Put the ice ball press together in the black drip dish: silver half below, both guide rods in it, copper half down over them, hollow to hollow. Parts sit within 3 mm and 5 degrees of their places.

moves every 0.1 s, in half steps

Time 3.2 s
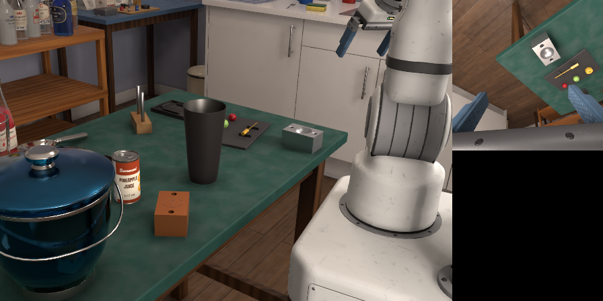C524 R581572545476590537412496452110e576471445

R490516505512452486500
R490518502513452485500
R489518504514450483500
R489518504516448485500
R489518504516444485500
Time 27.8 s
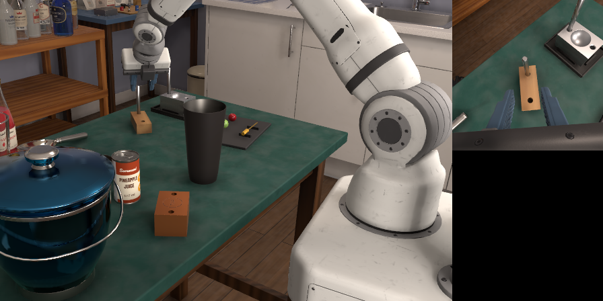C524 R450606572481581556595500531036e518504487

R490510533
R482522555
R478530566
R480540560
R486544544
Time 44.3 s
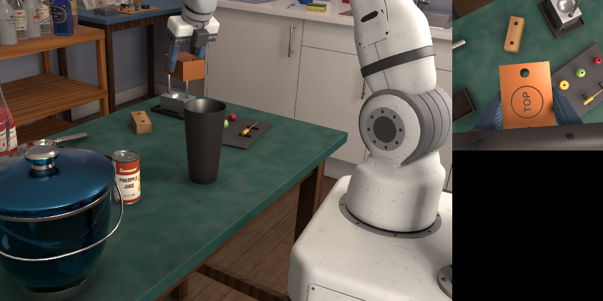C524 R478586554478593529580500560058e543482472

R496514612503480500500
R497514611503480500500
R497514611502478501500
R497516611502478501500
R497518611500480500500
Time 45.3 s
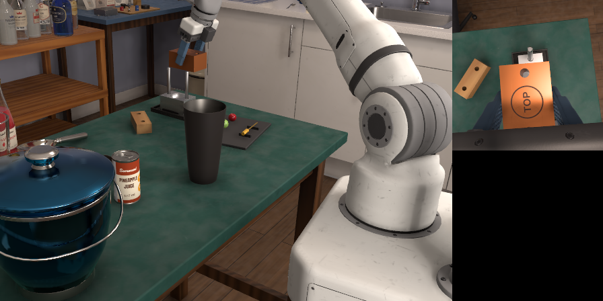C524 R477596605470593520556500583058e536516512

R499498526
hold
hold
hold
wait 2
R486498507
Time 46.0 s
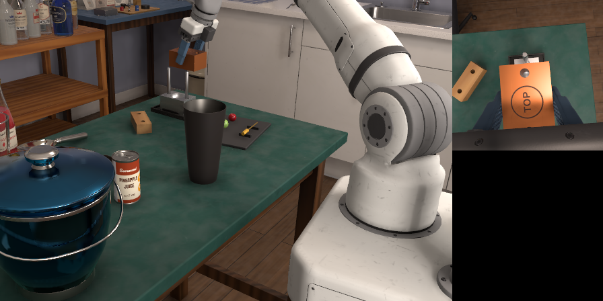C524 R477597608469593521554500584058e535520514

R472500518
R462508523
R466512521
R480512511
R492512503
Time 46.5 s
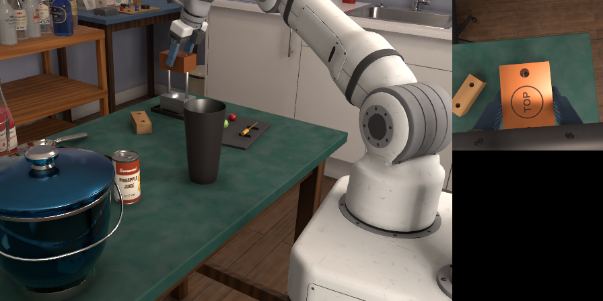C524 R469600613469593520555500584058e531532518

R500514500
R501518498
R501530498
R501542498
R501548498
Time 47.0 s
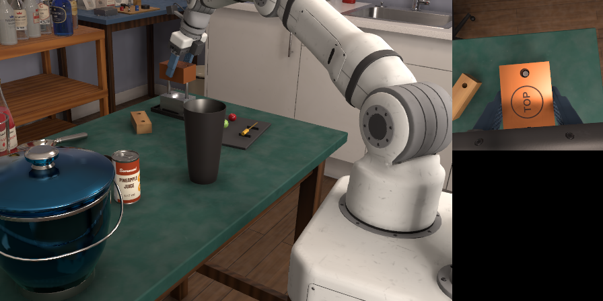C524 R469607612469593521554500584058e530534519

R502546501
R503544500
R503540500
R501530498
R500518500
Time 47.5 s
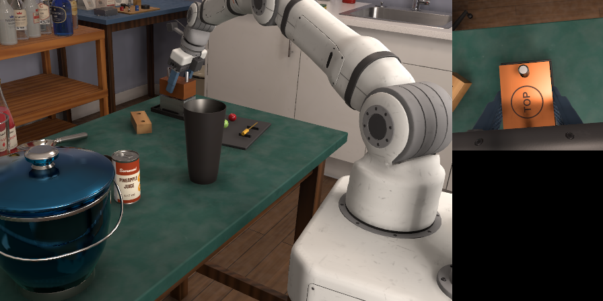C524 R469620613469593521555500584058e530539520

R500508500
hold
hold
R501500498500500500526
hold
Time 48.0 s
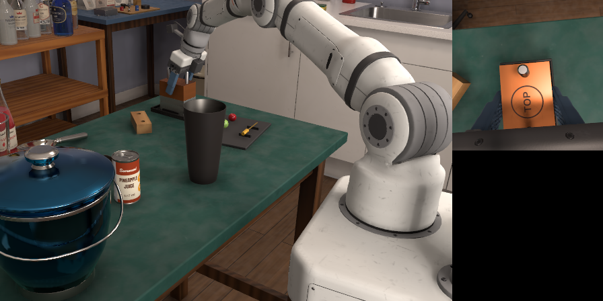C524 R469620613469593520554500584065e529540521

hold
R500500500
hold
hold
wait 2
R505486497
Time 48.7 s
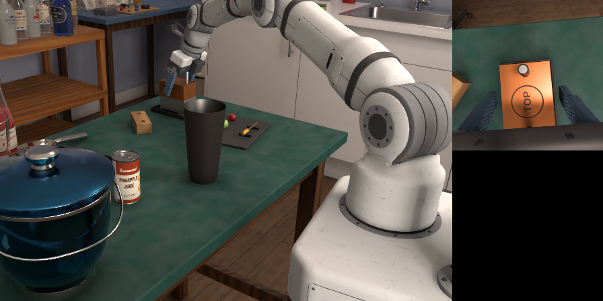C524 R469620612469593520554500584084e529540521

R511468493
R519442487
R526428482
R528416479
R528412479
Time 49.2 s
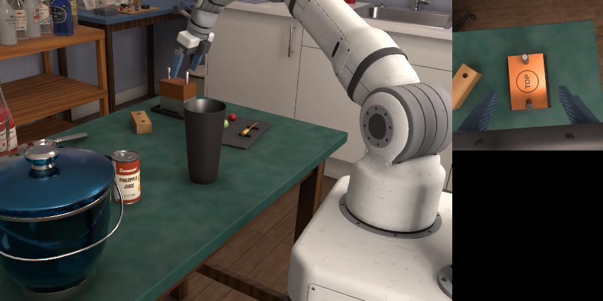C524 R474606609469593521555500584084e533526517

R527412481
R526420485
R520440489
R512460492
R504482495
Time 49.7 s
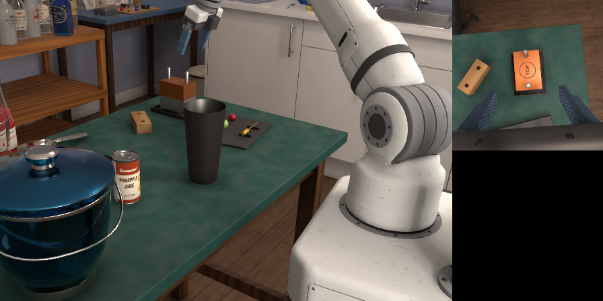C524 R480588606469593520555500584084e538514511

hold
hold
hold
hold
hold
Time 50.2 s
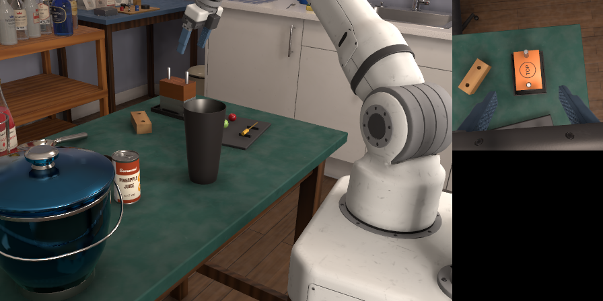C524 R479588606469593520554500584084e538514511

hold
hold
hold
hold
hold
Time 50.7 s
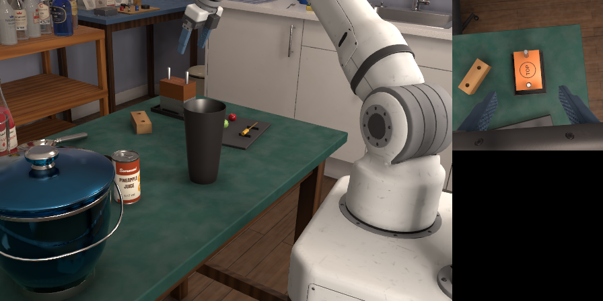C524 R479588606469593520554500584084e538514511

done
